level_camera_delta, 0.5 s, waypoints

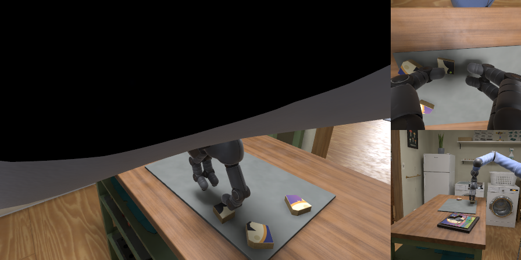R 52 351 446, -2 100 4, -54 -4 84, 43, tips 0 -33 159, 15 32 160, -15 32 160. Base. Camera 403, 0 39 92, 100 0 0

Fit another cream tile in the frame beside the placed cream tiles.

R515512480499499499499t500500500i500500500m500500500
